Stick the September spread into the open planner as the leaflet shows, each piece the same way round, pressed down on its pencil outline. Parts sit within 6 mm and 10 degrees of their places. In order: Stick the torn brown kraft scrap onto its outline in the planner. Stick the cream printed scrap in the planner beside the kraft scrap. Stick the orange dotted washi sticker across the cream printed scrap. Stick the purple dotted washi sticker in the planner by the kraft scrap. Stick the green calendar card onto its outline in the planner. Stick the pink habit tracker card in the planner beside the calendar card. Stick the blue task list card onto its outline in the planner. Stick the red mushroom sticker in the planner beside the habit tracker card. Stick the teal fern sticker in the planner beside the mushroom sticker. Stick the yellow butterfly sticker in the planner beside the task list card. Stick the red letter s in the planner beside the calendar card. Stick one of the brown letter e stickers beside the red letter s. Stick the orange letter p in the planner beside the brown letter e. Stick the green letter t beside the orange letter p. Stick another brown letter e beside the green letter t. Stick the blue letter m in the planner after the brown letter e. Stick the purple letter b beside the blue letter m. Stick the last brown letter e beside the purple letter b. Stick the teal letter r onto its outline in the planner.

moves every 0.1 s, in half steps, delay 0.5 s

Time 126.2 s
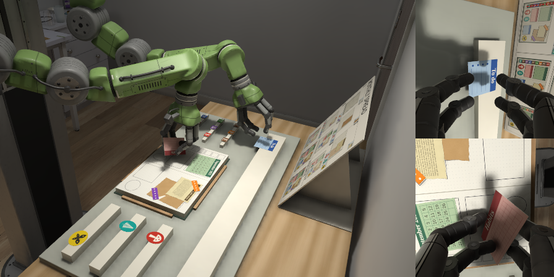C532 R487648468491599495411495546011t519496645i518523646m482520647r482507634e418591451 L550644495546586478578449463029t519523646i518477647m482478646r482523647e446598523

R490508478521482489500
R494506485512490493500
hold
hold
hold
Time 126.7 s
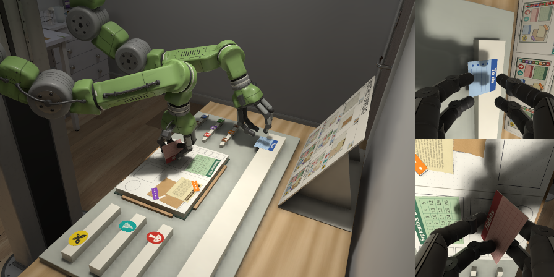C532 R487650465501599515404497529011t519496645i518523646m482520647r482507634e410597444 L550644495546586478578449463029t519523646i518477647m482478646r482523647e446598523

hold
hold
Rt500493501i500494500m500492500r500497503
hold
Rt500494501m500492500
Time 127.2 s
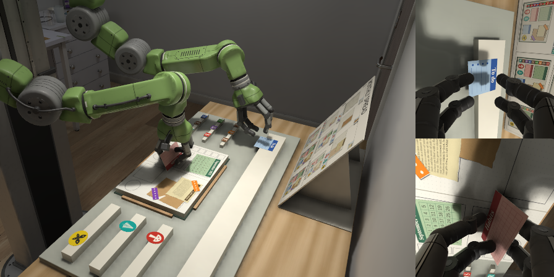C532 R486651462504597524402499521011t519496645i518523646m482520647r482507634e406599441 L550643495546586478578449463029t519523646i518477647m482478646r482523647e446598523

Rm500489498r500497503
Rm500487497r500498503
Rm500486496
Rm500484494r500501501
Rm500485493r500504498
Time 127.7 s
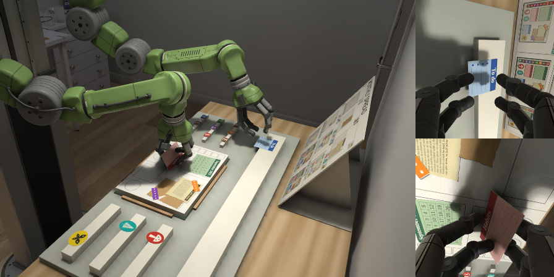C532 R486651462504597524402499521012t519490646i518518646m482516648r482505637e407599441 L550643495546586478578449463029t519523646i518477647m482478646r482523647e446598523

Rm500488494r500508495
hold
hold
hold
R496498500491504505500
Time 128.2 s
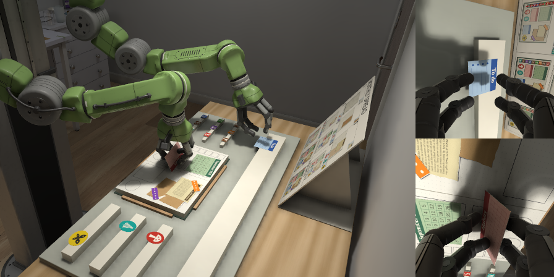C532 R486651462505597524402499521011t519489646i518516646m482511648r482500640e407599441 L550643495546586478578449463029t519523646i518477647m482478646r482523647e446598523

R496496502481508508500
R496494502475510509500
R496494502475512509500
R497496504475512509500
R497496504477510508500
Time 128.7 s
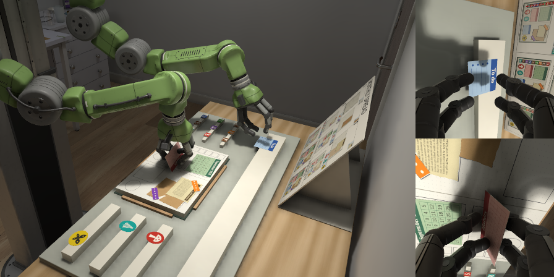C532 R486651462504597524402499521011t519489646i518516646m482511647r482500640e407599441 L550644495546586478578449463029t519523646i518477647m482478646r482523647e446598523

R496496502484506504500
hold
hold
R497498499490504503500
R496496502480510509500
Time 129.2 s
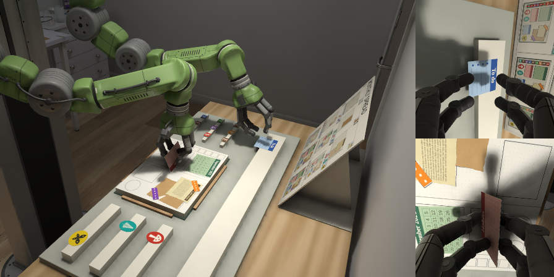C532 R485650462498600502405497531011t519489646i518516646m482511647r482500639e411596446 L550644495546586478578449463029t519523646i518477647m482478646r482523647e446598523

R497496504475512509500
R497496504475510509500
R497496504475510509500
R497496504475510509500
R498498501485508506500
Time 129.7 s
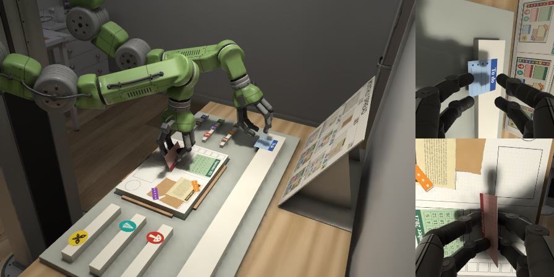C532 R485649462495600493407498536011t519489646i518516646m482511647r482500639e413594448 L550643495546586478578449463029t519523646i518477647m482478646r482523647e446598523

R497498499
hold
hold
Rt500510496i500493500m500506500r500491505
Rt500514494m500510500r500483507
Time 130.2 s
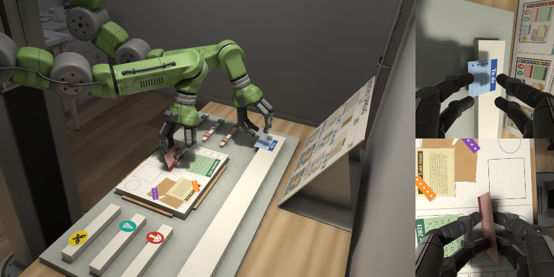C532 R485648463485595472411499545011t519489646i518516646m482511647r482500639e420588455 L550644495546586478578449463029t519523646i518477647m482478646r482523647e446598523

Rm500509499
Rm500510500r500483505
Rt500507497i500494499m500507500r500494501
Rt500508496i500491498m500503502r500500499
Rt500508496i500488497m500497502r500504499
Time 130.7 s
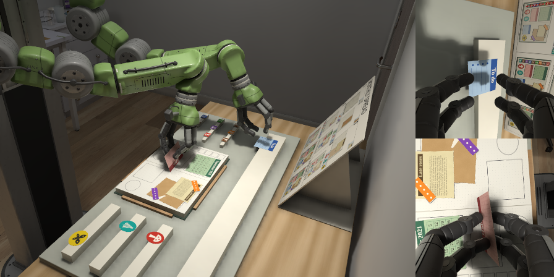C532 R485648462484595472411499546004t519493645i518514647m482512647r482498641e421588455 L550643495546586478578449463029t519523646i518477647m482478646r482523647e446598523

Rt500507497i500485495m500493501
Rt500505498i500483493
Rt500503499
hold
hold
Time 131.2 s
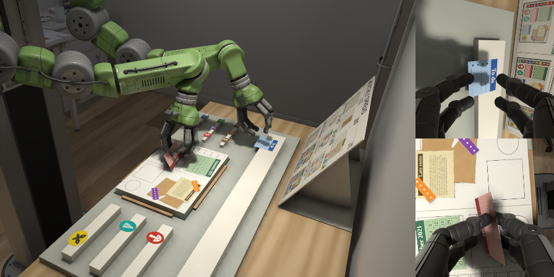C532 R485648462484595472411499546000t518503641i518513648m482523647r482483646e421588455 L550644495546586478578449463029t519523646i518477647m482478646r482523647e446598523

R497504499
R497508499502498499500
R497504499508494498500
R495498498518488495500
R493496499521484493500
R495494498521484493500
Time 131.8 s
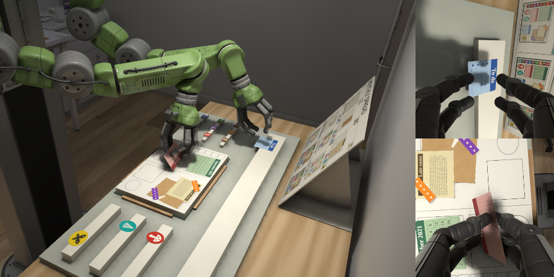C532 R485648462484595472411499546000t518502642i518512648m482517648r482485646e421588455 L550644495546586478578449463029t519523646i518477647m482478646r482523647e446598523

R495494498522484495500
R495496498524484494500
R495498498524486494500
R496496497521486493500
Rt500500499i500497498
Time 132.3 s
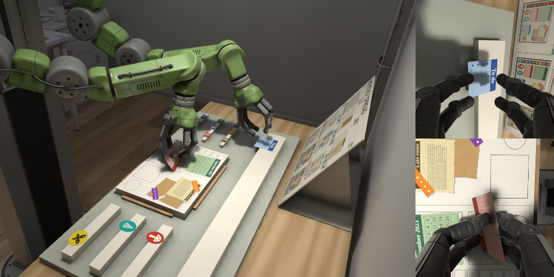C532 R485649463489598481408497538000t518502642i518512648m482517648r482485646e417591452 L550644495546586478578449463029t519523646i518477647m482478646r482523647e446598523

Rt500500498i500496497
R497500499502500499500
Rt499500498i500494496m500499499
Rt499500500i500492495
Rt499500502i500490495
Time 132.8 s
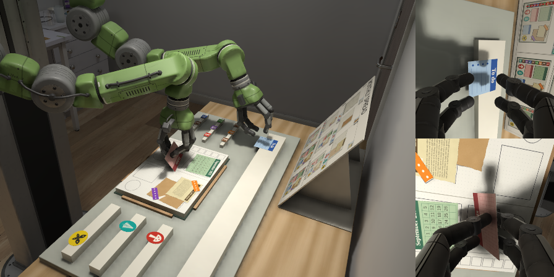C532 R484648463495600498403496526000t519502642i518512648m482517648r482485646e411594447 L550644495546586478578449463029t519523646i518477647m482478646r482523647e446598523

R498496501500502500500
R502492504500506500500
R509494509500512500500t501503499i500496500
R515496510498516501500t502504498i500494500
R516498512498516501500t503505497i500491499
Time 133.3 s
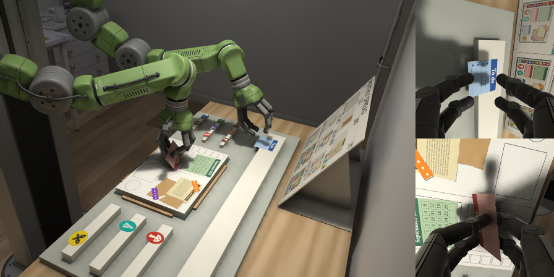C532 R484648463497600502403497523000t518501640i518512647m482516647r482485646e411595447 L550644495546586478578449463029t519523646i518477647m482478646r482523647e446598523

R516498512500516500500t502505498i500488498
R515498510500516500500i500486495
R511498508500516500500t499503499i500485493
R507504505
R501508502500504500500
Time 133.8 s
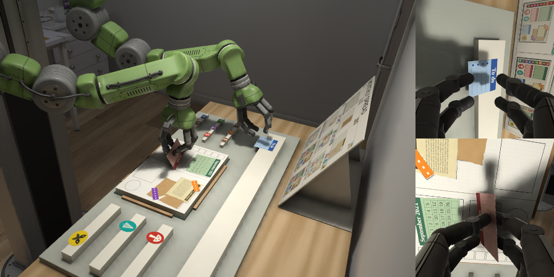C532 R486647464497600502404496529000t518501642i518513647m482516647r482485646e413594448 L550643495546586478578449463029t519523646i518477647m482478646r482523647e446598523

R498506501t498502498i500499497
Rt497502497i500500497
Rt497501497
Rt497500499i500495496
Rt499499502i500492497m500510500r500495501
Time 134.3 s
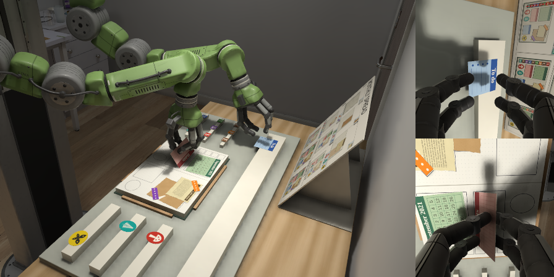C532 R490648467496600502410496543000t520502642i518511649m482516647r482485646e418593449 L550644495546586478578449463029t519523646i518477647m482478646r482523647e446598523

Rt502499504i500488497m500512500
Rt505500503i500489498m500512500
Rt507500503i500489499m500513500
Rt507501502i500488498m500513500
Rt505502500i500486496m500513500
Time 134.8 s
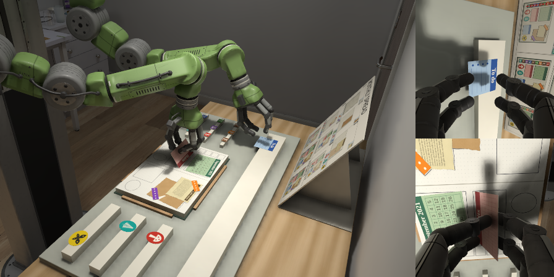C532 R490648468496600502410496543000t517503639i518514647m482516647r482485646e418593449 L550644495546586478578449463029t519523646i518477647m482478646r482523647e446598523

Rt500504498i500485494
hold
hold
hold
Rt500490501i500503498
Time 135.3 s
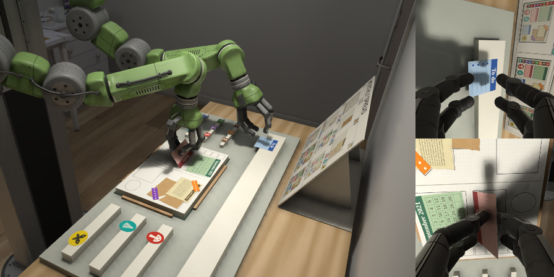C532 R490648468496600502410496543000t522499645i518512649m482532647r482480647e418593449 L550643495546586478578449463029t519523646i518477647m482478646r482523647e446598523

Rt499486500i500508499
Rt499488498i500508499
Rt499488499i500508499
Rt500498501i500502498
Rt501501502i500495498
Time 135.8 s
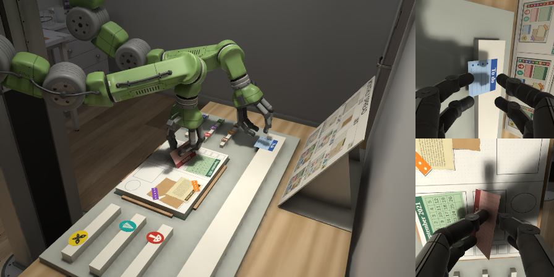C532 R490648468496600502410496543000t523499645i518510649m482541647r482480647e418593449 L550643495546586478578449463029t519523646i518477647m482478646r482523647e446598523

Rt501505502i500489498
Ri500491501
Ri500492501
Ri500492501
Ri500496501
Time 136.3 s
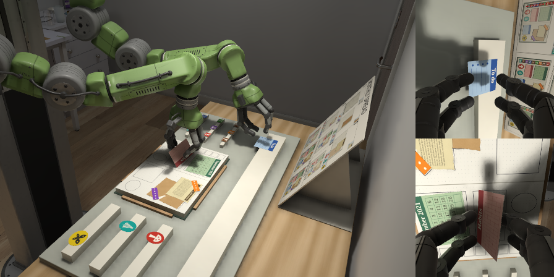C532 R490648468496600502410496543018t522483645i518518646m482541647r482480647e418593449 L550644495546586478578449463029t519523646i518477647m482478646r482523647e446598523

Ri500501502
Ri500508501
Rt496491501i500510501r500498500
Ri500508499
Ri500508499
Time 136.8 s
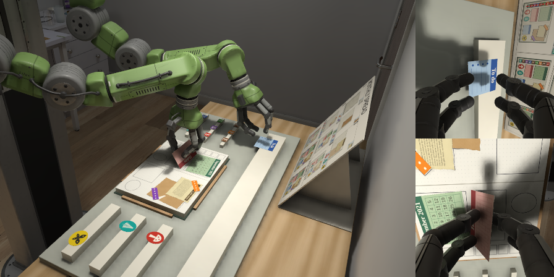C532 R490648468496600502410496543002t523488646i518506647m482541647r482480647e418593449 L550644495546586478578449463029t519523646i518477647m482478646r482523647e446598523

Ri500506498
Ri500502499
Ri500496500
Ri500491501
hold
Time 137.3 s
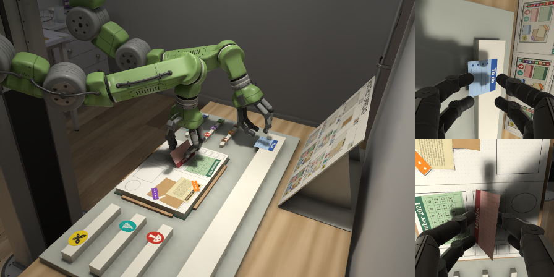C532 R490648468496600502410496543016t520481647i518513648m482541647r482479647e418593449 L550644495546586478578449463029t519523646i518477647m482478646r482523647e446598523

Ri500492501
Ri500493501
Ri500496501
Ri500500499
Ri500507499
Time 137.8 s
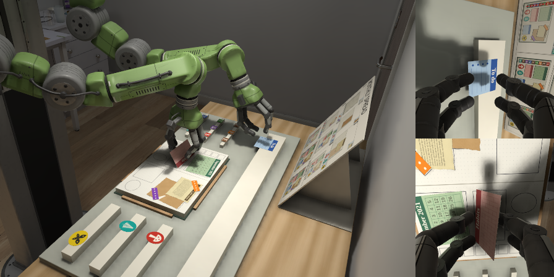C532 R490648468496600502410496543020t519479647i518514647m482541647r482479647e418593449 L550644495546586478578449463029t519523646i518477647m482478646r482523647e446598523

R497500499499500498500i500508500
R492500502499498494500i500508499
R487502505497496490500i500508499
R483504507493496488500
R485504506493496488500i500503500
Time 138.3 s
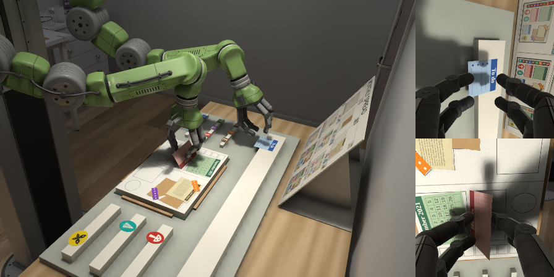C532 R490648468496600502410496543011t519479647i518506648m482541647r482479647e418593449 L550644495546586478578449463029t519523646i518477647m482478646r482523647e446598523

R486504503496496489500i500497501
R487504505497496490500i500492502
R490504503496498493500i500492501
R492504502i500492501
R494504501499500498500i500491499
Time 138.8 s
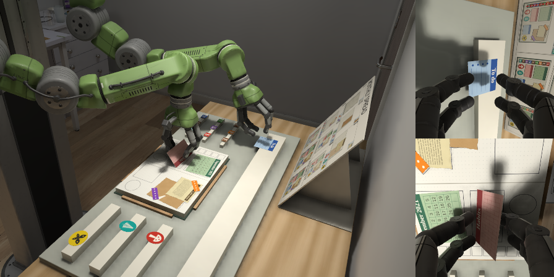C532 R488649469503600498409504541022t519479647i518517646m482541647r482478647e413596450 L550644495546586478578449463029t519523646i518477647m482478646r482523647e446598523

Ri500495499
Ri500501499
Ri500505500
Ri500506500
hold
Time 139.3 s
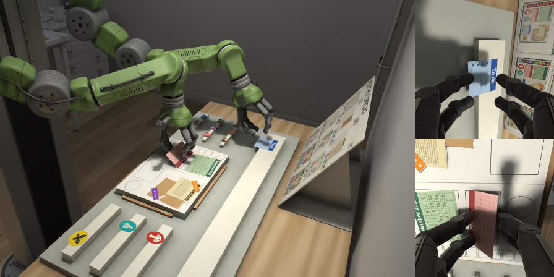C532 R486651470510599496408511539014t519479647i518509648m482541647r482478647e407599449 L550644495546586478578449463029t519523646i518477647m482478646r482523647e446598523

hold
hold
hold
R499502498501500502500
R499504498
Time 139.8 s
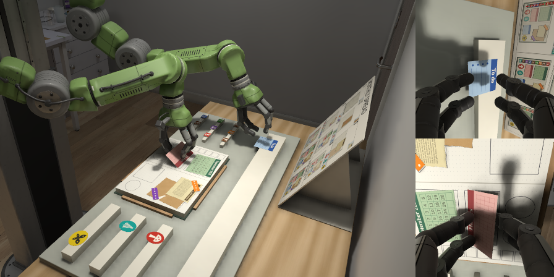C532 R486651470510599496408511539014t519479647i518509647m482541647r482478647e407599449 L550644495546586478578449463029t519523646i518477647m482478646r482523647e446598523

R497506499502500504500
R497506499502500504500
R497504499503500505500
R497502499
R497502499502500504500r500501500
Rr500502500
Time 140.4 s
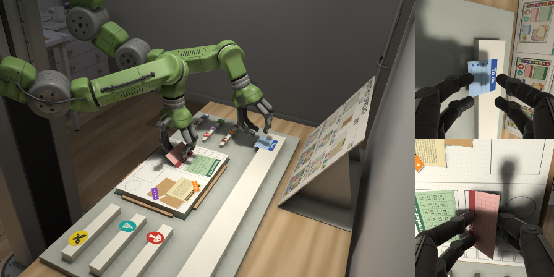C532 R486651470509600496408510539016t519479647i518511647m482541647r482478647e407599449 L550644495546586478578449463029t519523646i518477647m482478646r482523647e446598523

hold
Rr500504499
Ri500499499
R497504499502500504500r500505499
R499504498502500508500
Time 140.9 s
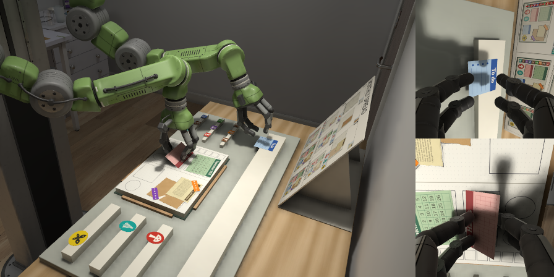C532 R486652470506600498408506539017t519479647i518512647m482541647r482478647e409598449 L550643495546586478578449463029t519523646i518477647m482478646r482523647e446598523

R499506498504498511500
R497506499505498513500i500497500r500500501
R496508500504500511500i500495500r500499502
R496510500503500510500i500493499r500498502
Ri500490498r500498503
Ri500488496r500499503
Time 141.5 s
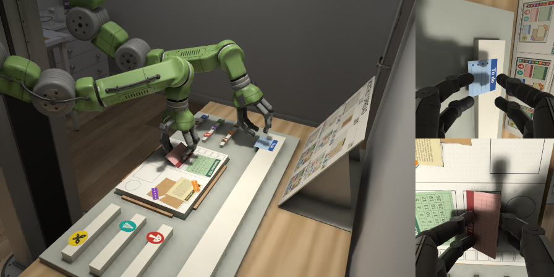C532 R487652470503600500408503539018t519479647i518513647m482541647r482479646e411598449 L550643495546586478578449463029t519523646i518477647m482478646r482523647e446598523

Ri500488495r500500503
hold
Ri500511501r500503499
Rt500500499i500513502r500505497
Ri500514503r500507497
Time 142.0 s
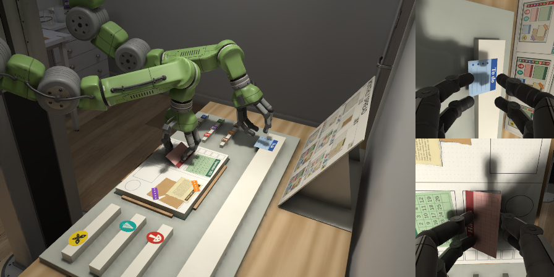C532 R487652470497600503408496539018t519479647i518513648m482541647r482478646e414596449 L550643495546586478578449463029t519523646i518477647m482478646r482523647e446598523

Ri500515502r500508497
Ri500515501r500507499
Ri500515500r500504501
Ri500515501r500500503
Ri500516500r500496503
